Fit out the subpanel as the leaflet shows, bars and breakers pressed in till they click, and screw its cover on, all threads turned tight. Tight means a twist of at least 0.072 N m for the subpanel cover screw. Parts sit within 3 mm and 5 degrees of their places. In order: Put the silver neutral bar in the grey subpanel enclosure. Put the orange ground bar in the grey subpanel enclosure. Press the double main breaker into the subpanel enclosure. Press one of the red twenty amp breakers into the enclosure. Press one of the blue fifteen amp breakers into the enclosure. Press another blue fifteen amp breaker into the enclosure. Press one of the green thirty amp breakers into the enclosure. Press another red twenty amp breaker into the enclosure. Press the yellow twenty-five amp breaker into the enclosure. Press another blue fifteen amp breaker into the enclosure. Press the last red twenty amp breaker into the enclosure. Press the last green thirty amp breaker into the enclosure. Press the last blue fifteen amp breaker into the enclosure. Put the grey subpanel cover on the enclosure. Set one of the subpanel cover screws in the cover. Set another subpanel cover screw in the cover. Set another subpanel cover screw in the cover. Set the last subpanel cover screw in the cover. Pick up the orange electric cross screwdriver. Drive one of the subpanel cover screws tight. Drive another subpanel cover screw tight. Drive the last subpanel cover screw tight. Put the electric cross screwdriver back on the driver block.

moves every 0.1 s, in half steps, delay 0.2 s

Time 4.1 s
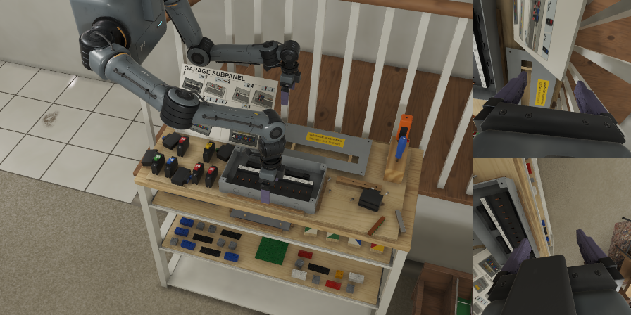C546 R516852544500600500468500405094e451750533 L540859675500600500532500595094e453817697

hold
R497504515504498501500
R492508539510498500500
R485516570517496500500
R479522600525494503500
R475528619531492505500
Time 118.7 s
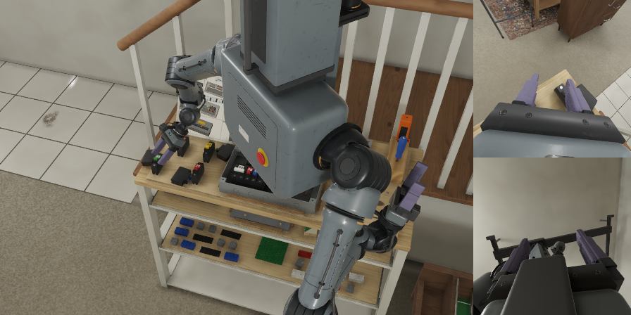C546 R605749472533408520532530590094e534782396 L407880608439570464449500586052e444767597

B516515543
B510509528
B505504513
B505502511
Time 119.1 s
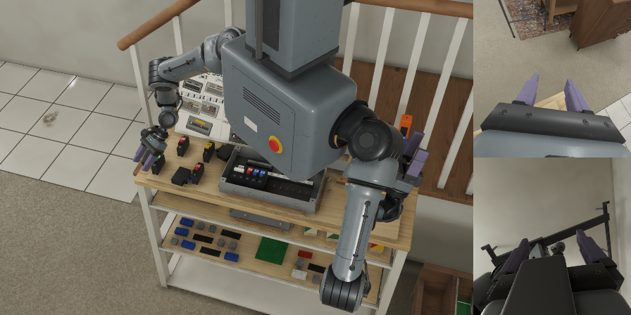C546 R611749499529408525516530594094e553782411 L393880599446570454435500576052e431767594

B511504523
B519507540
B526511554
B530513563
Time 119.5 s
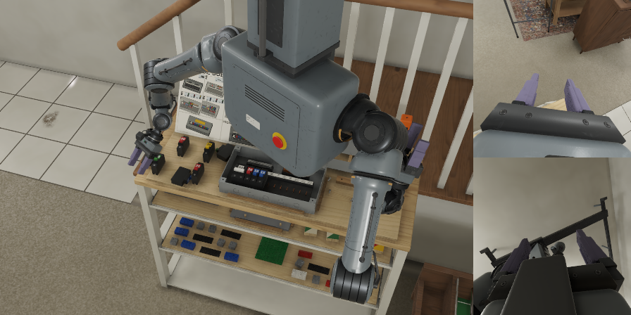C546 R613749509527408527509531595094e564782420 L388880594449570450430500571052e426767591

B531513565
B529512562
B525511554
B520508541
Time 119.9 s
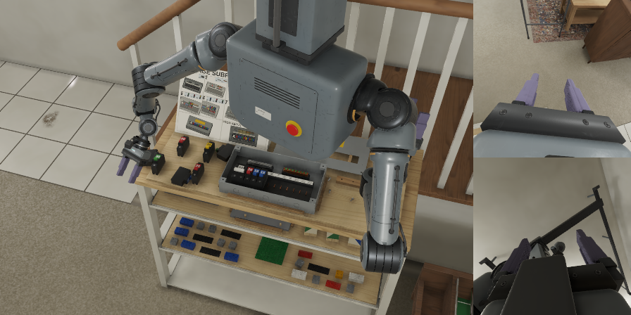C546 R617749539522408531491530595094e586782443 L380880580459570442418500557052e417767584

B512504525
hold
hold
hold
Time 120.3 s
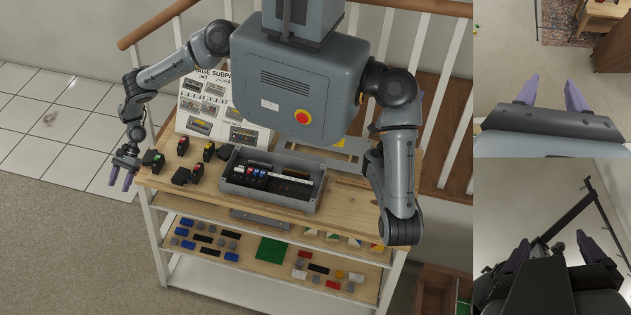C546 R616749556518408533481530593094e595782454 L377880571466571438412500547052e414767580

hold
hold
L508500510506490502506
L516502523514480505500
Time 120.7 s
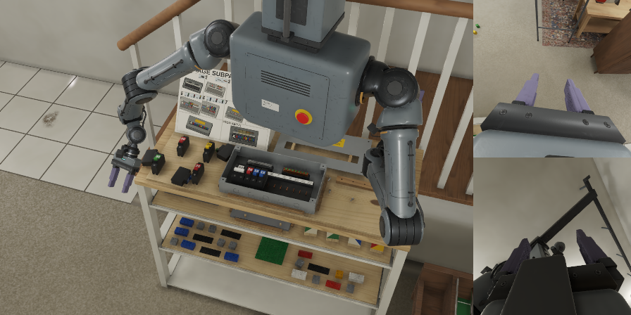C546 R616749555518408534481530593094e594782453 L377880571466570438412500548052e414767580

L524502536523468506500
L529502545527460507500
L532502549529456508500
L535504551530454509500
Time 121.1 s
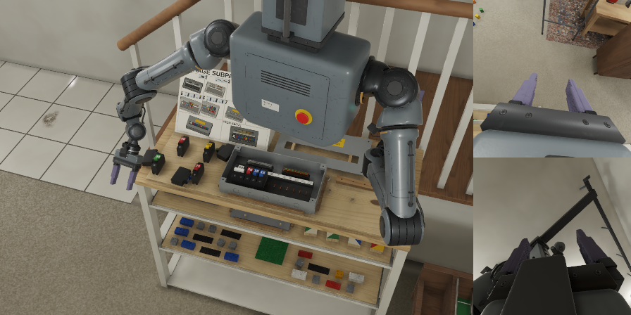C546 R616749555518408534481530593094e594782453 L381880577474577442405491530058e413765579

L533504550530456509500
L532504552530456509500
L531502553529454508500
L532502552527452507500
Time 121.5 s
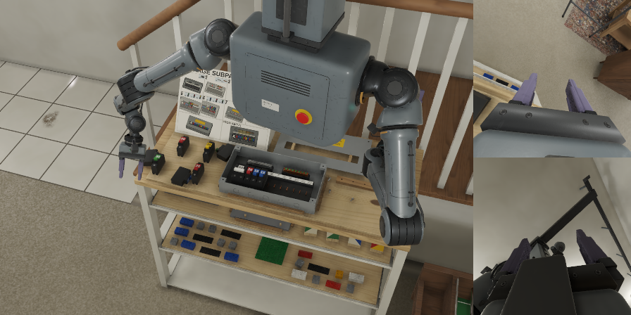C546 R616749555518408534481530593094e594782453 L388881588486588454402481493058e412764573

L531502553525452506500
L530502551523452506500
L532502552523452506500
L531502553524450504500
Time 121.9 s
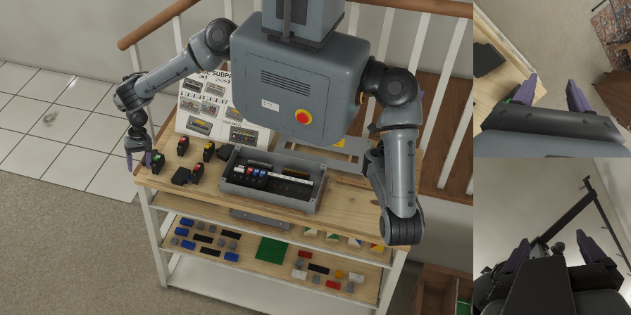C546 R616749555518408534481530593094e594782453 L395881600495595469413481454058e413767568

L529502552522450503500
L529500552522450503500
L528500551521452505500
L525500547519454504500
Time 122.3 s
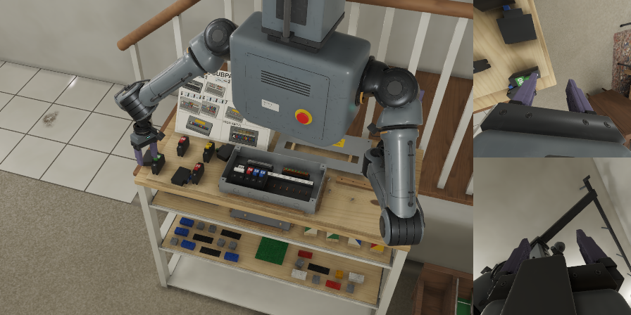C546 R616749555518408534481530593094e594782453 L402881612501599485438489423058e417771563

L521500539516464501500
L514500525510476502500
L506500512506488502500
hold
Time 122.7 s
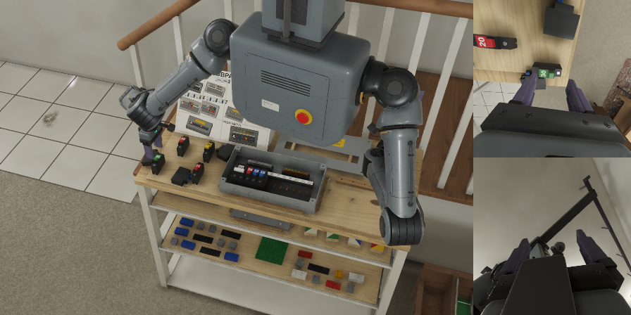C546 R616749555518408534481530593094e594782453 L406881621501600497463498407058e421775559

hold
L500500500500500500500
hold
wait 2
L499518502
